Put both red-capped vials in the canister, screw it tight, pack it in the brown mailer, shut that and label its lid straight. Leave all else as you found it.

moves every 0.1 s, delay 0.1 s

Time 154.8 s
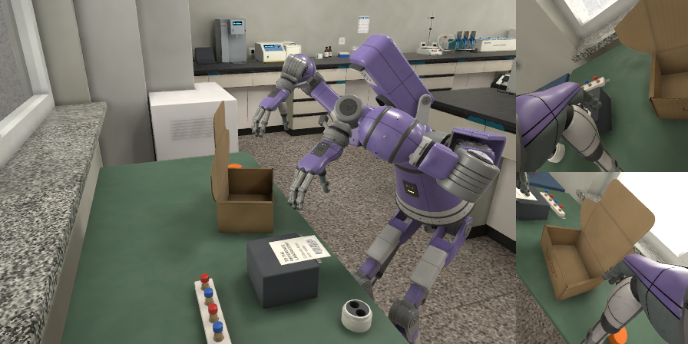C523 R516588550500600500420500439096t515488623i521606624m504606625r487607622e557563634 L535602457500600500580500560096t515512623i521394624m504394625r487393622e616580435

hold
R500499500 L500498500
R500495500e501495500 L500494500e497502501
R500489500e502489501 L500489501e496501502
R501484500e502483501 L500485500e496496503
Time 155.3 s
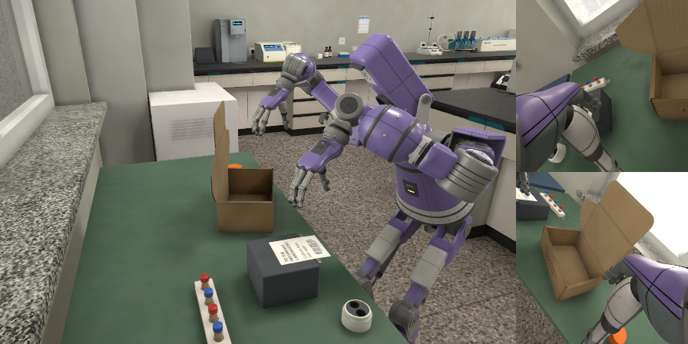C523 R516587550500600500420500439096t515488623i521606624m504606625r487607622e557562634 L535600457500600500580500560096t515512623i521394624m504394625r487393622e615581436

R501481501e503480501 L501481500e497491503
R500477500e504477500 L501476500e496489504
R500475500e504476499 L500475500e496487505
R500478500e503479500 L500479500499500500500e497487504
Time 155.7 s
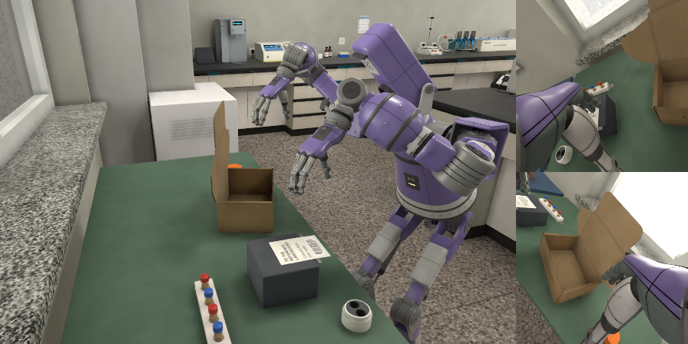C523 R516578550500600500420500439096t515488623i521606624m504606625r487607622e558553634 L535591457500600500580500560096t515512623i521394624m504394625r487393622e614577437

R500481500500500501500e503480501 L500481500e499486503
R500481500e503480501 L500480500e499485503
R500481500e502480501 L500480500e499485503
R500481500e502480501 L500482501e500486503
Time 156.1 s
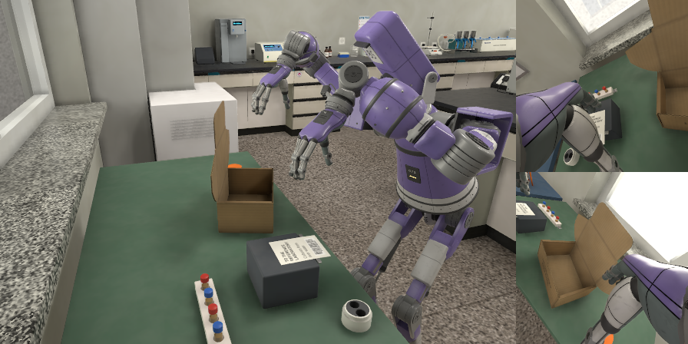C523 R516569551499600500420499439096t515488623i521606624m504606625r487607622e559544634 L535582457500600499580501560096t515512623i521394624m504394625r487393622e613571439

R500479500499500500500e503478501 L500479500500500501500e500484503
R500480500e503478501 L500480500e500484503
R501477501e503476501 L500477500e500481504
R501478501e503475500 L500477500e500480505
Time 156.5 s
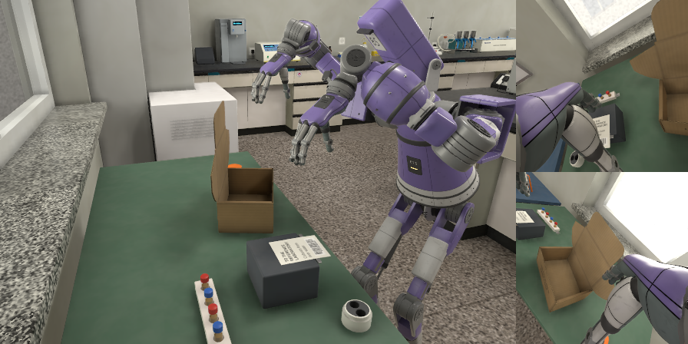C523 R516560551499600499420499439096t515488623i521606624m504606625r487607622e560535634 L535573457499600499580501560096t515512623i521394624m504394625r487393622e613564440

R500478500e504474500 L500477500e501480505
R500480500e503475500 L500480501e501481504
R500479500e504475501 L500479501e502481505
R501478501500500501500e504475501 L501477500e502480506
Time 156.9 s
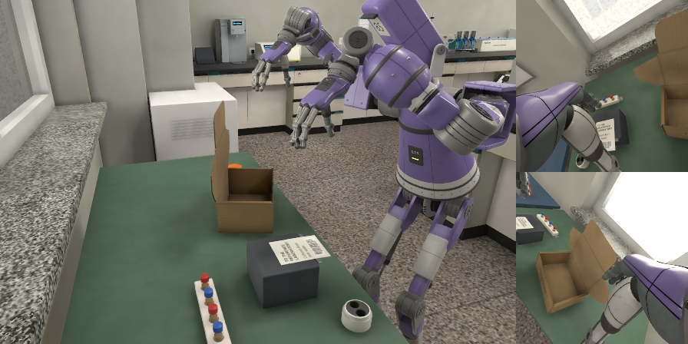C523 R516551551499600499421499439096t515488623i521606624m504606625r487607622e562524634 L535564457499600499580501560096t515512623i521394624m504394625r487393622e613556442

R501477501e505474501 L501477500e503480506
R501479500e505473501 L500479500e503480506
R500482500e505474501 L500482500499500501500e504482507
R500479500499500500500e505473501 L500479500e504480508
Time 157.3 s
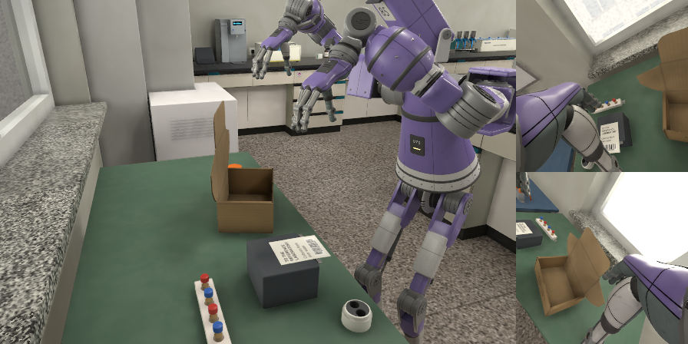C523 R517542551498600499421498439096t515488623i521606624m504606625r487607622e564513634 L535554457499600499580501560096t515512623i521394624m504394625r487393622e614547445

R500478500e506472501 L500478501500500500500e504479510
R500479500e506471500 L500479501e504479511
R500482500e506471499 L500482500e505481512
R499484499e506471498 L500485499e506483514
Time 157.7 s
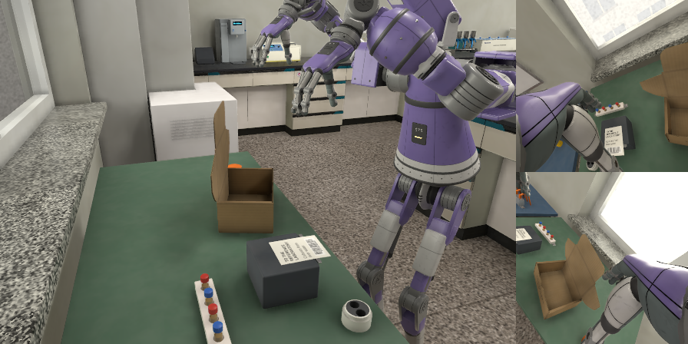C523 R517532551499600499421498439096t515488623i521606624m504606625r487607622e566501634 L535545457499600499580502560096t515512623i521394624m504394625r487393622e615538449

R499488499501500500500e506471497 L499489499e507484516
R498494499501500499500e504480496 L499497499501500499500e504491514
R497499498 L498502499e499500509
R497503499 L498506498501500499500e497506503
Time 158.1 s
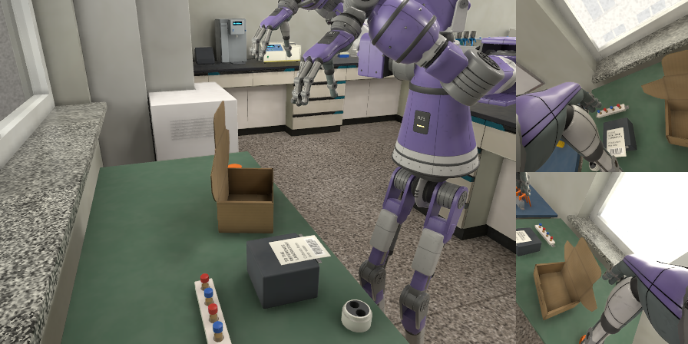C523 R516528551500600500421500439096t515488623i521606624m504606625r487607622e569490633 L535542457500600500580500560096t515512623i521394624m504394625r487393622e618532455

R499500500500500500500 L499500499
hold
hold
hold
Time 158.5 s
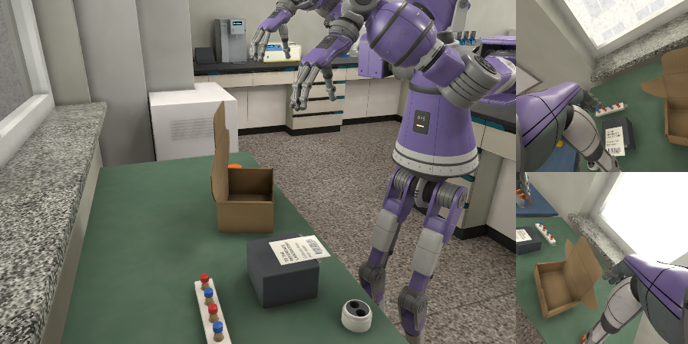C523 R515529550500600500421500439096t515488623i521606624m504606625r487607622e568489632 L535543457500600500580500560096t515512623i521394624m504394625r487393622e617533456

B502501499
B506505497
B512511495
B519516493
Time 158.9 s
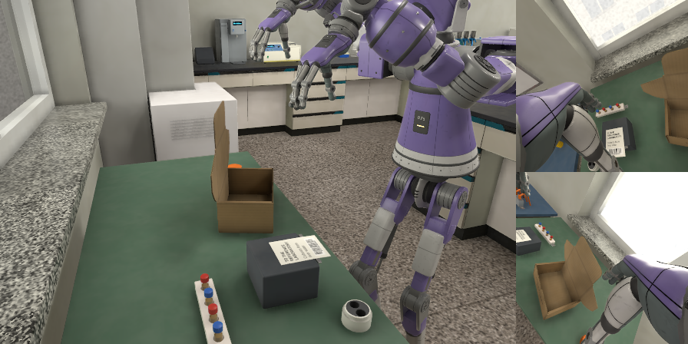C523 R515529550500600500420500440096t515488623i521606624m504606625r487607622e568489631 L534543456500600500580500560096t515512623i521394624m504394625r487393622e617533455

B524521490
B530525488
R500499499 B535529485
B538532484
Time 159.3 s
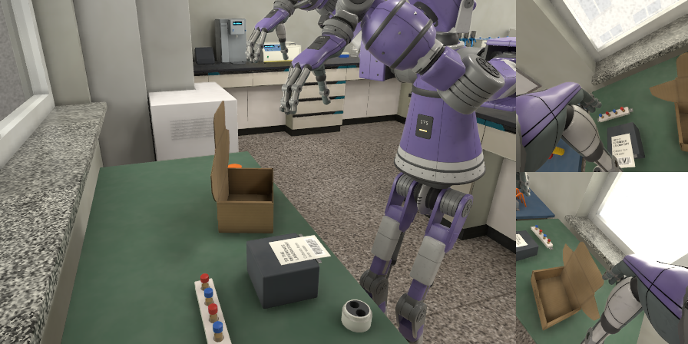C523 R512529539500600500418500442096t515488623i521606624m504606625r487607622e568489621 L528543445500600500582500557096t515512623i521394624m504394625r487393622e611533443

B540534483
B542535483
B544537482
B545537481
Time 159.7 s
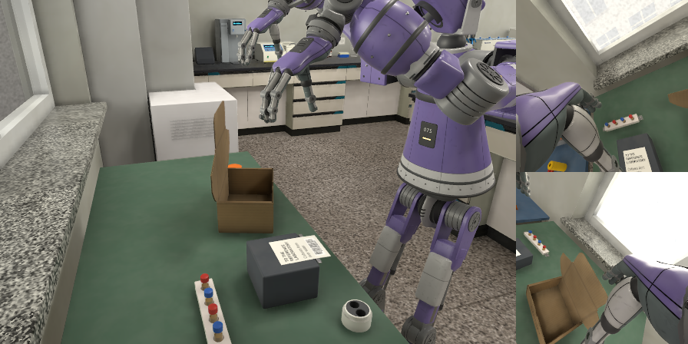C523 R506529524500600500416500446096t515488623i521606624m504606625r487607622e566489603 L517542429500600500585500553096t515512623i521394624m504394625r487393622e601533424

B544536482
B543535482
B539533484
B536530485
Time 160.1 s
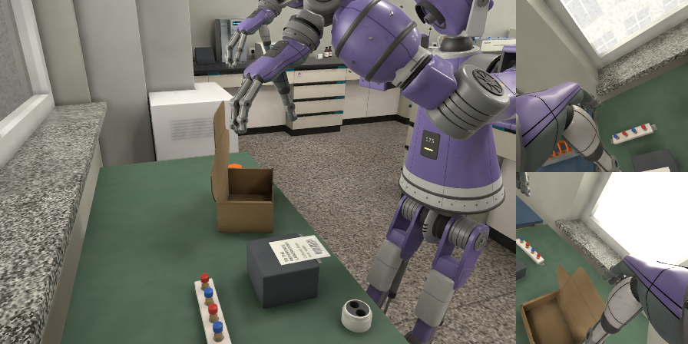C523 R499529508500600500413500451096t515488623i521606624m504606625r487607622e563489584 L505543412500600500587500549096t515512623i521394624m504394625r487393622e588533403

B531526487
B526522489
B521518491
B515513494
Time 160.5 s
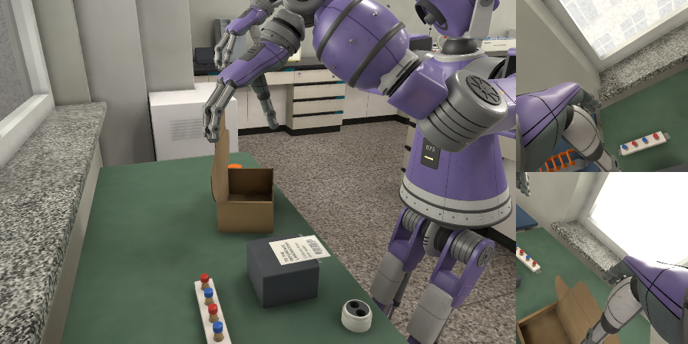C523 R494529496500600500411500454096t515488623i521606624m504606625r487607622e560489569 L496543401500600500589500545096t515512623i521394624m504394625r487393622e578533387

B509508496
hold
hold
R503504509t500501500i500499500m500499500r500499500 L499507504500501500500t500499500i500501500m500501500r500501500
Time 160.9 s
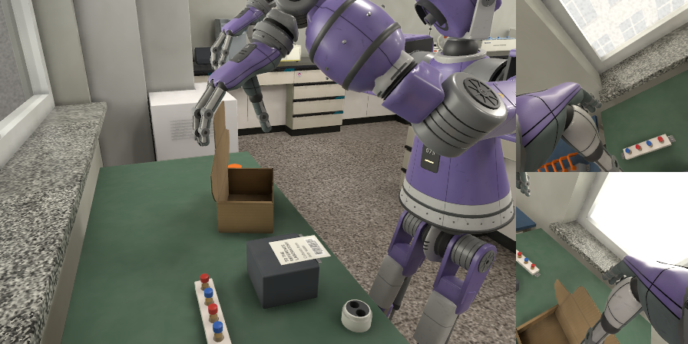C523 R492529494500600500411500455096t515488623i521606624m504606625r487607622e559489565 L493543398500600500590500544096t515512623i521394624m504394625r487393622e574533382

R505510517500501500500t500506501i500494501m500493500r500493500 L496517503500503500500t500494501i500506501m500507500r500507500
R508518529t500511501i500492501m500488500r500488500 L492531504500506500500t500489501i500511501m500512500r500512500
R511524539500502500500t500508501i500493501 L490539506500508500500t500485501i500514501m500512500r500512500
R511522536t500506500i500494500m500495500r500495500 L491536508500507500500t500487500i500512500m500512500r500512500
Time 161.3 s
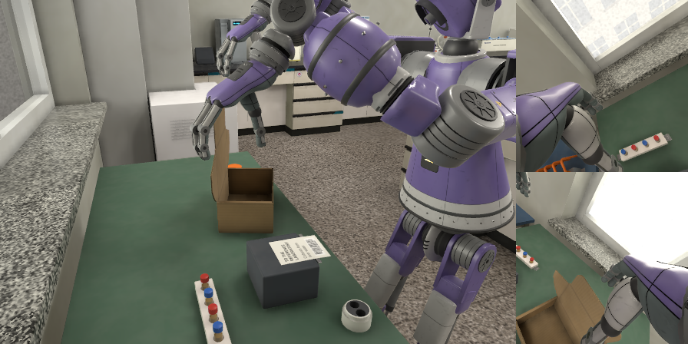C523 R495534503500600500410500456087t515496624i521598625m504597625r488597622e561495571 L491552400500600501592500539085t515504624i521404625m504403625r488403622e575538382

R509517528t500505501i500497500 L493527506500505501500t500488500i500511500m500512500r500512500
R508514523t500513501i500493501m500497500e500543516 L494523504500504501500t500487500i500511500m500512500r500512500
R507514520501501499500t500499500i500499500m500499500e504532512 L494524503500504500500t500487500i500512500m500512500r500512500
R507515522t500496499i500501500e522505511 L493525504500505500500t500497500i500501500m500501500r500505500
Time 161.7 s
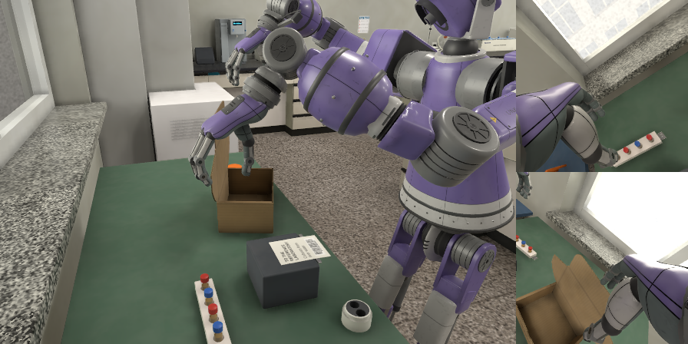C523 R499542515500600499410499457072t515506625i521592626m504593625r488595622e563516582 L488564402500600500595500532054t515487624i521418626m504418625r488417622e575546383

R509519531501501500500m500501500e543482511 L492533506500506500500t501484498i500508499m500504499r500505500
R512522538500502500500e552479510 L491539507500508500500t500499500i500504500m500504500r500503500
R511528541500502500500 L490543508500509500500t500499500m500505500r500503500
R508535544500502500500 L487550509500509500500t500499500i500502500m500501500r500502500
